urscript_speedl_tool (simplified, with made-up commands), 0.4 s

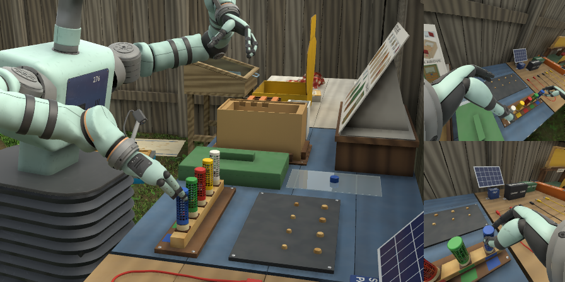R -61 394 963, 59 74 33, 48 0 -88, 10, tips 13 23 104, 13 53 105, 5 38 54. L 44 165 1340, -37 62 -69, -92 -13 38, 81, tips 13 10 103, 18 -89 104, 3 -89 105. Base. Camera 1351, 0 29 96, 100 0 0

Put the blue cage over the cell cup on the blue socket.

right: speedl(in_tool([0.000, 0.000, 0.000, 0.00, 0.00, 0.00]), a=5)
right: rq_move(212)
right: set_thumb([-0.001, -0.022, 0.004])
right: set_index([-0.002, 0.021, 0.006])
right: set_middle([0.000, 0.000, 0.000])
left: speedl(in_tool([0.000, 0.000, 0.000, 0.00, 0.00, 0.00]), a=5)
left: rq_move(0)
left: set_thumb([0.000, 0.000, 0.000])
left: set_index([0.000, 0.000, 0.000])
left: set_middle([0.000, 0.000, 0.000])
set_base([0.000, 0.000, 0.000])
